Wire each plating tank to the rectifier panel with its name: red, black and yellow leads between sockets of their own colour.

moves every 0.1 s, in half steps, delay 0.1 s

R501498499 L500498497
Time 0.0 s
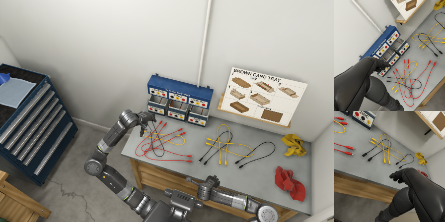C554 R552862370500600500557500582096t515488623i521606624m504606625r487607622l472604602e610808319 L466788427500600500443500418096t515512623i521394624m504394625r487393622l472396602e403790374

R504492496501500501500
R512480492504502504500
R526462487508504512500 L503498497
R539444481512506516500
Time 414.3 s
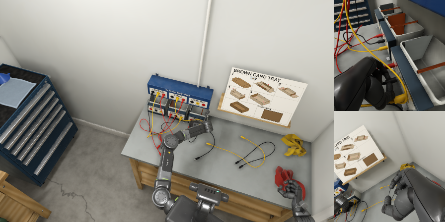C554 R637810357446542573581501559010t517529606i518564608m506543574r490540566l478539559e648836242 L545892499522587543595489472000t516464606i518443608m507455562r490457556l478458551e495835427

L501498510
L502498514t504487493i503513492
L503500516t503485492i503515491
L503500519t504483490i504517489
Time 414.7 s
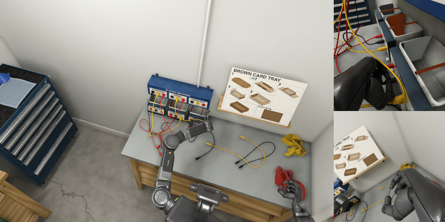C554 R637810356446542573581501559010t517529606i518564608m506543574r490540566l478539559e648836243 L545891500522588543596490472000t516464606i518443608m507455563r490457556l478458551e497835427

L503502521t504480489i504519487
L504502523t506479487i505521485
L504502523t506477485i505523483
hold
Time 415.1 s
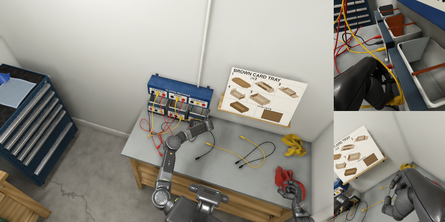C554 R637810356446542573581500559010t517529606i518564608m506543574r490540566l478539559e648836243 L546891501521588543596490473000t514464606i518443609m507455563r490457556l478458551e499836426

hold
Li506523482
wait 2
L499502511
L498502507
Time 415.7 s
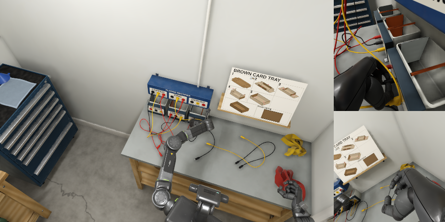C554 R637810356446542573581500559010t517529606i518564608m506543574r490540566l478539559e648836243 L546891502521588543596490473000t514464606i518443609m507455563r490457556l478458551e500837426

R500500506 L497502503
L496502498
hold
hold
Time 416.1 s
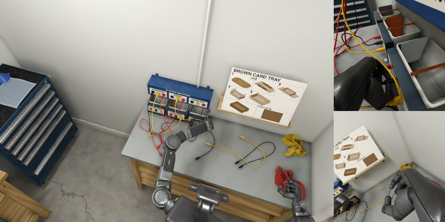C554 R637810357446542573581501559010t517529606i518564608m506543574r490540566l478539559e648836243 L546891502521587544596491472000t514464606i518443609m507455563r490457556l478458551e498836427

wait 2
Lt505483489i504517487m500501502r500501502l500501501
Lt504495497i501504495m500501506r500502506l501502505
Lt503505500i500494498m500501510r500501506l500501506
Lt502507501i499492499m500501509r500502508l501502507
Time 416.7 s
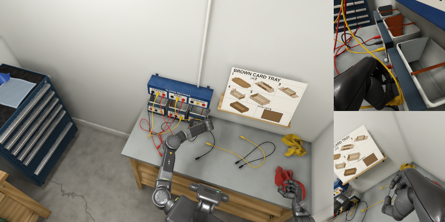C554 R638810356446542573581501559010t517529606i518564608m506543574r490540566l478539559e648836243 L546891501521588543596490472000t516464606i518443608m507456567r490459559l478460553e498836427

Lt502508502i499492500m500502504
Lt501507501i499492501m500500502
Lt500506501i498492502l500500501
L494504500i498492502
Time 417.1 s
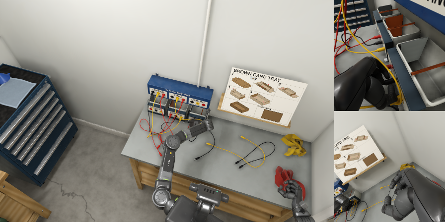C554 R638810356446542573581501559010t517529606i518564608m506543574r490540566l478539559e648836243 L546891501522587543595490472008t519471606i518439606m507457573r490460565l479461559e498836427

L492498497i498492503
L488488492t499501500i498492502
L484476485t499499500i498493502
L481464476t500497500e469472501
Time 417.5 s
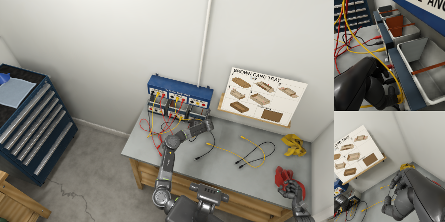C554 R638810357446542573581501559010t517529606i518564608m506543574r490540566l478539559e648836243 L546889500522587543595490472014t518474607i517434607m507457574r490460566l478461559e497835427

L481452458t500497500i500498501
L479440441i501504500
L477434427i501505499
L475432421
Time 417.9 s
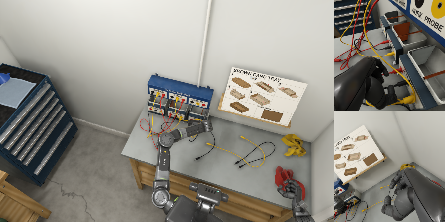C554 R637810357446542573580501559010t517529606i518564608m506543574r490540566l478539559e648836243 L542880492522587543595490472012t518471607i517432609m507457574r490460566l478461559e489829427

L477438427e452466492
L479446438i500501500e462468491
L484460452
L489472467
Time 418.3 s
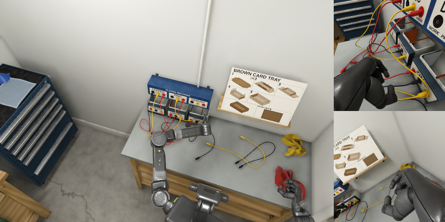C554 R637810357446542573581501559010t517529606i518564608m506543574r490540566l478539559e648836243 L538869478522587543595489472010t518471607i518435608m507457574r490460566l478461559e479823426

L492484483
hold
L499498499
hold
hold
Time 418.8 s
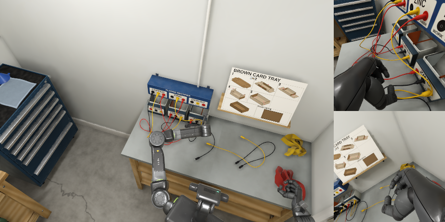C554 R637810357446542573581501559010t517529606i518564608m506543574r490540566l478539559e648836243 L537867475522587543595489472010t518471607i518435608m507457574r490460566l478461559e477821425

hold
B499500500
B491497500
B477493501
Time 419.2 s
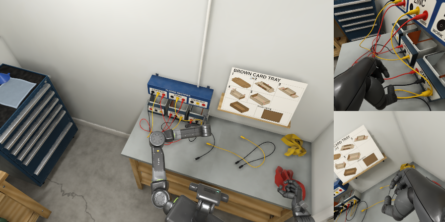C554 R637810357446542573581501559010t517529606i518564608m506543574r490540566l478539559e648836243 L537867475522588543595489472010t518471607i518435608m507457574r490460566l478461559e477821425

B465489501
B461488501
B468490501
B485495501
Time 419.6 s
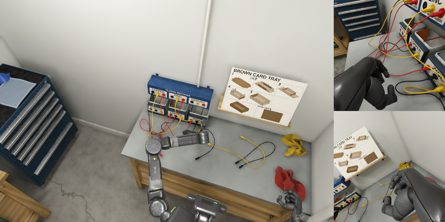C554 R632809341446542573580500559010t517529606i518564608m506543574r490540566l478539559e645837230 L532865460522587544595489472010t518471607i518435608m507457574r490460566l478461559e472821412

hold
hold
hold
hold
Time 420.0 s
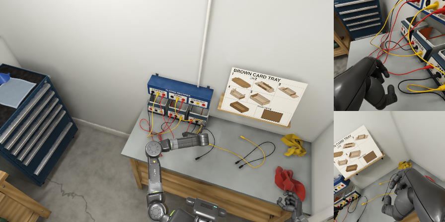C554 R633811343446542572580501560010t517529606i518564608m506543574r490540566l478539559e644836227 L532868460522588543596490473010t518471607i518435608m507457574r490460566l478461559e472821409

hold
hold
hold
hold
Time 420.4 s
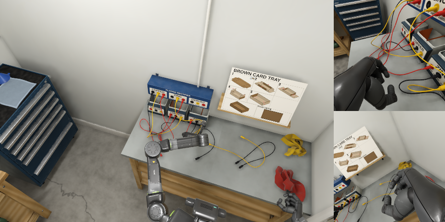C554 R632810340446542573580500560010t517529606i518564608m506543574r490540566l478539559e644836227 L532866459522587543596489472010t518471607i518435608m507457574r490460566l478461559e471821409

hold
hold
L490498492500506500500
L481500485500516500500
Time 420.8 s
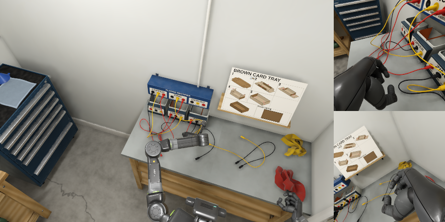C554 R633810341446542573580501560010t517529606i518564608m506543574r490540566l478539559e644836227 L532867459522588543596490472010t518471607i518435608m507457574r490460566l478461559e472821409

L466504477501528501500
L454506469501540501500
L443506460501550501500
L436506455501556501500
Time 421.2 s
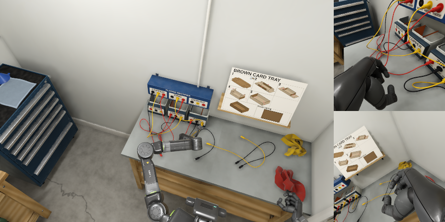C554 R633810341446542573580501560010t517529606i518564608m506543574r490540566l478539559e644836227 L525868454530588538588491453010t518471607i518435608m507457574r490460566l478461559e461822407

L433508452503560500500
L433510452503560500500
L435510454503560500500
L437508457501560501500
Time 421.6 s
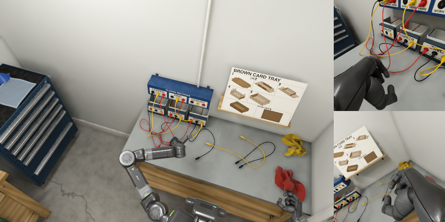C554 R632810341446542573580501560010t517529606i518564608m506543574r490540566l478539559e644836227 L513870445542587525563492423010t518471607i518435608m507457574r490460566l478461559e436829397

L438510464501562501500
L439510468503562500500
L442510474503560500500
L444510480503560500500e448546415
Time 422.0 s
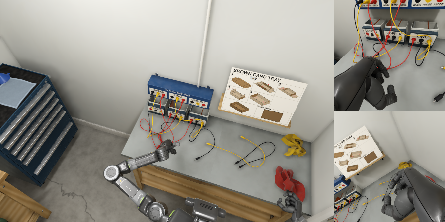C554 R632810341446542573580501560010t517529606i518564608m506543574r490540566l478539559e644836227 L502872437549587508526494404010t518471607i518435608m507457574r490460566l478461559e415839380

L448510490503560500500e464544430
L451510496503562500500
L453508502504562499500
L454512506503562500500
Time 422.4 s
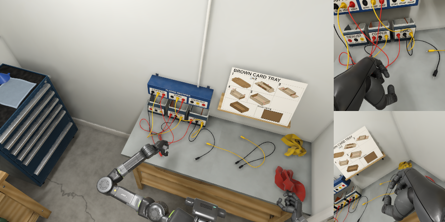C554 R632810341446542573580500560010t517529606i518564608m506543574r490540566l478539559e644836227 L492874434548587489486495401010t518471607i518435608m507457574r490460566l478461559e407847366

L457510512503562500500
L460510515501562499500
L461510516503562497500
L461510516503562497500
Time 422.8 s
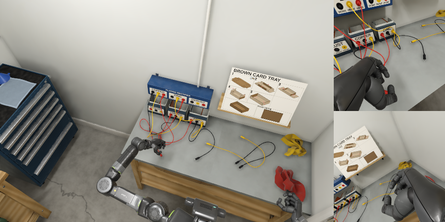C554 R632810341446542573580500560010t517529606i518564608m506543574r490540566l478539559e644836227 L483876436541587472448497415010t518471607i518435608m507457574r490460566l478461559e407848365

L461514513503562497500
L463520512503560497500
L474544507501542499500
L487564504500522500500
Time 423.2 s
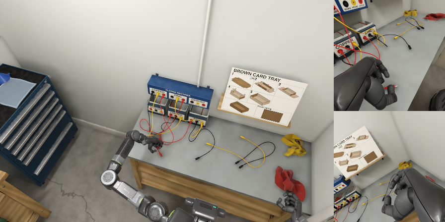C554 R632810341446542573580500560010t517529606i518564608m506543574r490540566l478539559e644836227 L475880438529586459419500441010t518471607i518435608m507457574r490460566l478461559e411843373

L496562498
L499544499
L501520499
hold
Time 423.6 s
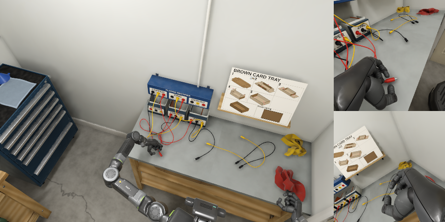C554 R632810341446542573580500560010t517529606i518564608m506543574r490540566l478539559e644836227 L473890438527586457416500446010t518471607i518435608m507457574r490460566l478461559e413842376

hold
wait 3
L503498500
L504498502
hold
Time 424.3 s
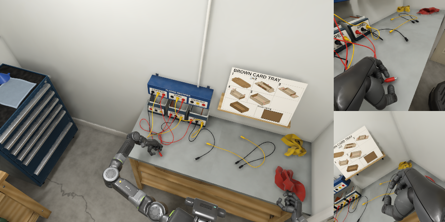C554 R632810341446542573580500560010t517529606i518564608m506543574r490540566l478539559e644836227 L474891439527586457416500446010t518471607i518435608m507457574r490460566l478461559e413842376

L503500500
hold
hold
L507502496505502503500t500498500i500503500
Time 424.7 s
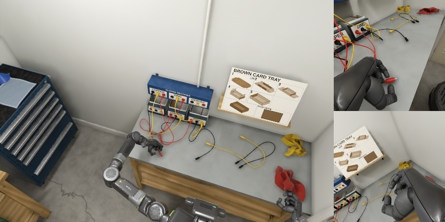C554 R632810341446542573580500560010t517529606i518564608m506543574r490540566l478539559e644836227 L474891439527586457416499446010t518471607i518435608m507457574r490460566l478461559e413842377

L516508494512502508500t500498499i500503499
L528514489523504514500t501490496i502510496m500500498r500499498l501500498
L535520488532506517500t500498500i500501500m499500500r500500501l501500500
L536524486533506519500t500492497i501508497m500500499r500500499l501500499
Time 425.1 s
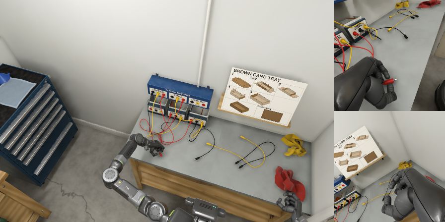C554 R632810341446542573580500560010t517529606i518564608m506543574r490540566l478539559e644836227 L477893438521592466415500447001t518465605i519441606m507457573r490460565l479461559e412842375

L533526489527506516500t499504502i499497502m500500501r500500501l500500501
L522526491518504511500t500499499i500503499
L510524496510502505500t500504502i499496502r500500501
L503524497t500502501
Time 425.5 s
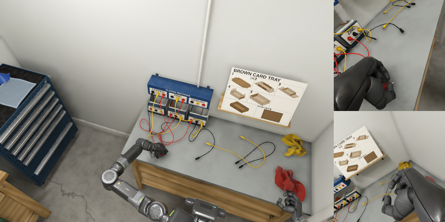C554 R632810341446542573580500560010t517529606i518564608m506543574r490540566l478539559e644836227 L482899436511598481413500451000t518465605i519442606m506457574r490460566l479461559e411843373

L500520500
L500520500
L501516501
hold
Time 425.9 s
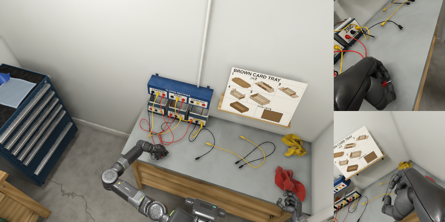C554 R632810341446542573580500560010t517529606i518564608m506543574r490540566l478539559e644836227 L482903436511598482413500451004t518467606i518440608m506457574r490460566l479461559e411843373

L501502499
L500502500
hold
L500502500t500500501
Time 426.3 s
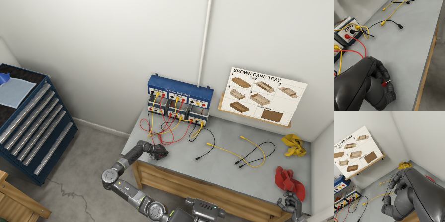C554 R632810341446542573580500560010t517529606i518564608m506543574r490540566l478539559e644836227 L483904436511598482413501450004t518467606i518440608m506457574r490460566l479461559e411843374

hold
Lt500495501i501505501
hold
hold
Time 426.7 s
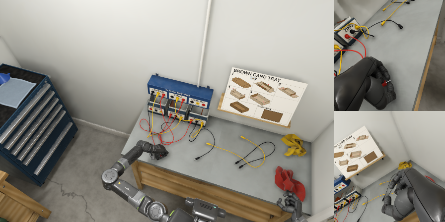C554 R632810341446542573580500560010t517529606i518564608m506543574r490540566l478539559e644836227 L482904436511598482413501450001t518465606i519442608m506457574r490460566l479461559e411843374

Li500505500
Li500505500
Lt499499500
Lt500501499i500502499
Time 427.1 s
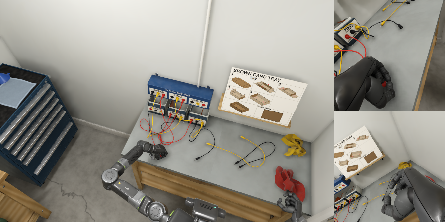C554 R632810341446542573580500560010t517529606i518564608m506543574r490540566l478539559e644836227 L483904436511598482413501450000t518462607i519447608m506457574r490460566l479461559e411843374

Lt500497497i501504497m500500498r500500498l500500498
Lt501494495i502507494m500500497r500500497l501500497
Lt501493496m500500497
L501496499t501492497i501507497m500500497r500500497l501499497
